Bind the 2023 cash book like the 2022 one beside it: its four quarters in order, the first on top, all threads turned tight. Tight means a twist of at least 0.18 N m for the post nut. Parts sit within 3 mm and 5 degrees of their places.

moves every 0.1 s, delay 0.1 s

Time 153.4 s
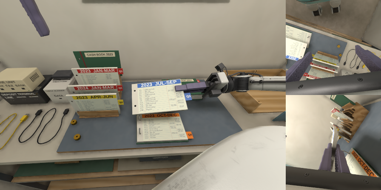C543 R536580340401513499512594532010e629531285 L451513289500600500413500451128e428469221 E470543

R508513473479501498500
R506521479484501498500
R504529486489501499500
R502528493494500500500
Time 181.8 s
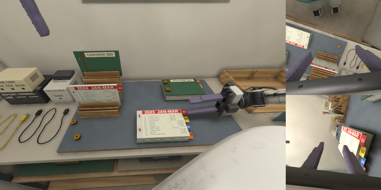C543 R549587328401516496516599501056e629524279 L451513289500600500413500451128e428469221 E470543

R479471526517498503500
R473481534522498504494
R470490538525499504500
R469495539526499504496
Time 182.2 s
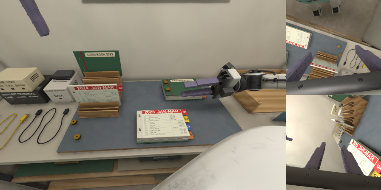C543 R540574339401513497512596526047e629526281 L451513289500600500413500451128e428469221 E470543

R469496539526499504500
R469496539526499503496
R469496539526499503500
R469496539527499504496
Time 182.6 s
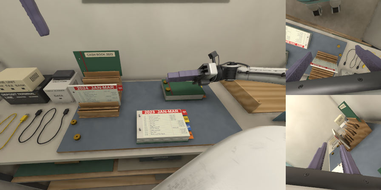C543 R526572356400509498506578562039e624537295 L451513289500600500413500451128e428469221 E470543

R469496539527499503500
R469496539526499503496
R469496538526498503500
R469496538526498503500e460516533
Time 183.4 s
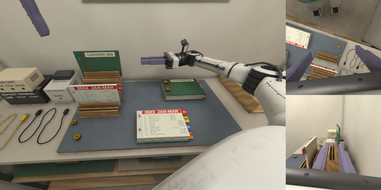C543 R498568389400501495496511599027e593554324 L451513289500600500413500451128e428469221 E470543

R467507507506501500500
R478506502
R490504500
hold
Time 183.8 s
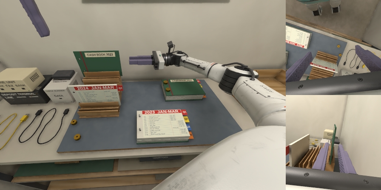C543 R483571393400500495495500600027e581557329 L451514289500600500413500451128e428469221 E470543

hold
hold
R492500499
R483500499
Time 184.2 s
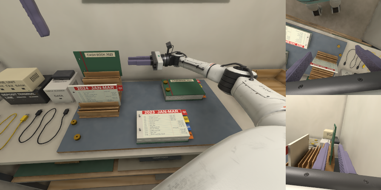C543 R482571393400500496496500600027e580558329 L451514289500600500413500451128e428469221 E470543

R477500499
R474500499
R475500499
R477500499500500500500
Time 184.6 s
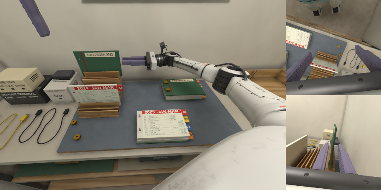C543 R473571393400500496496500600027e575558330 L451514289500600500413500451128e428469221 E470543

R480500499
R484500500
R492500500
hold
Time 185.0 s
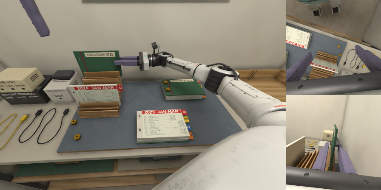C543 R464571392400500495495500600027e569559331 L451514289500600500413500451128e428469221 E470543

hold
R500500500500500500473
hold
hold
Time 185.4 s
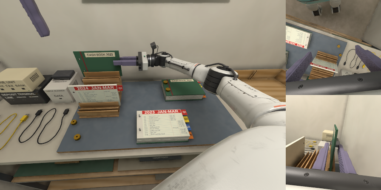C543 R464571392400500496496500600027e568559331 L451514289500600500413500451128e428469221 E470543

hold
hold
hold
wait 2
R508492500
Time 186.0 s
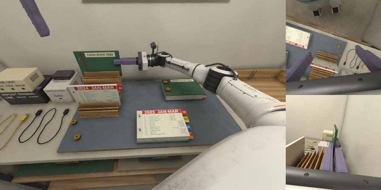C543 R463571392400500496496500600004e568559331 L451514289500600500413500451128e428469221 E470543

R517484501
R527477501
R534476501
R542482502
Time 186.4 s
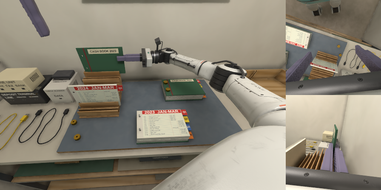C543 R470566393400501496496500600004e575556331 L451514289500600500413500451128e428469221 E470543

R548491503
R552497503e524494493
R553498503
R552498502
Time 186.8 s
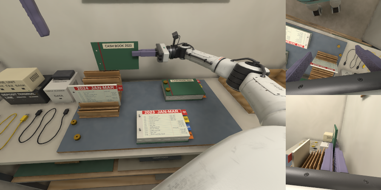C543 R491561394400501496496500600004e587553327 L451513289500600500413500451128e428469221 E470543

R551499502
R550500500498500501500
R546501495495500500500
R535505486489501499500
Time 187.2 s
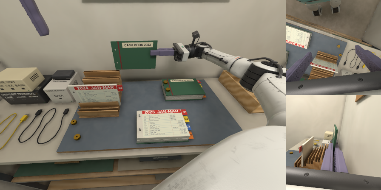C543 R514560394400500496496501600004e595551324 L451513289500600500413500451128e428469221 E470543

R523507477484501498500
R515510469480501498500
R511512465477501498500
R510512464476501498500
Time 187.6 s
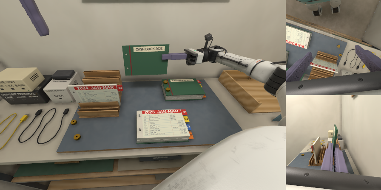C543 R526564385400502498498524597004e608549314 L451513289500600500413500451128e428469221 E470543

R510512464476501497500
R509513463475501497500
R509512463475501497500
R510512463476501497500
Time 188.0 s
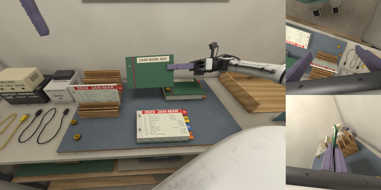C543 R530569369400506499503559581004e620542301 L451513289500600500413500451128e428469221 E470543

R510512464476501497500
R510513464476501498500
R510512463476502498500e510487478
R510512463476502497500
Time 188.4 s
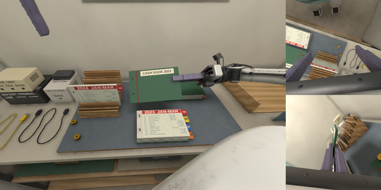C543 R535575352400510499507584554004e626534291 L451513289500600500413500451128e428469221 E470543

R510512463476501497500
R509514465476500497500
R508516468479501498500
R507524475484501498500
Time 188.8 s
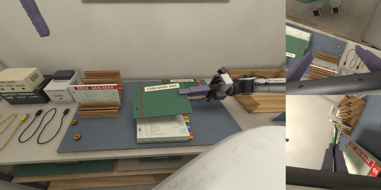C543 R539581336401514497513597519004e629527282 L451514289500600500413500451128e428469221 E470543

R505531483489500499500
R502529492494500500500
R500522498
R500512499
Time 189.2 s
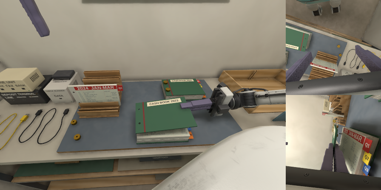C543 R541593328401515496515599501004e629528283 L451514289500600500413500451128e428469221 E470543

hold
R500500500
hold
hold
R499503499
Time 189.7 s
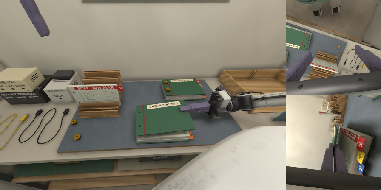C543 R541596328401515496515599501004e628529285 L451513289500600500413500451128e428469221 E470543

R499507498
R500509498
R500508499
R500508500
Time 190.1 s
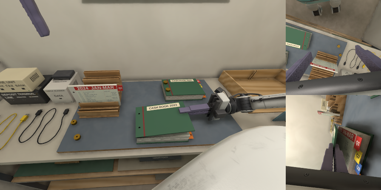C543 R541599327401515496515599501004e628531286 L451513289500600500413500451128e428469221 E470543

R500508500
hold
hold
hold
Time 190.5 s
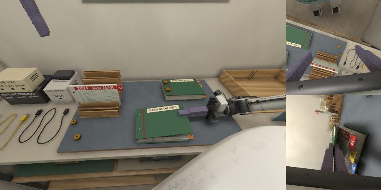C543 R541602327401515496515599501004e627532288 L451514289500600500413500451128e428469221 E470543

hold
R500500501500500500534
hold
hold
hold
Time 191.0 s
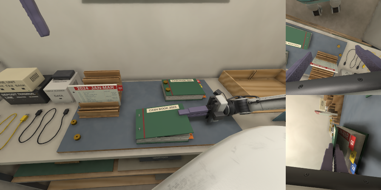C543 R541602328401515496515599501015e627532288 L451514289500600500413500451128e428469221 E470543

hold
hold
R501500500
R507500500
R513500501
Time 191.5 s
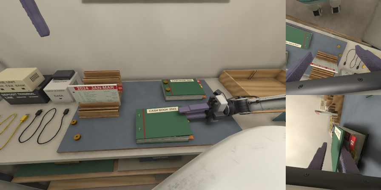C543 R541602328401515496515599501038e627532288 L451514289500600500413500451128e428469221 E470543

R515500502
R515500502
R515500501
R513500501
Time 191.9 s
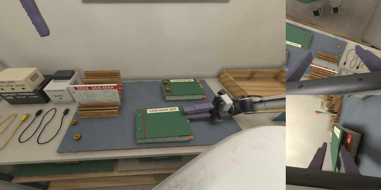C543 R547602328401515496515599501038e628531287 L451514289500600500413500451128e428469221 E470543

R507500501
R502500500
hold
hold
R500489500502499500500
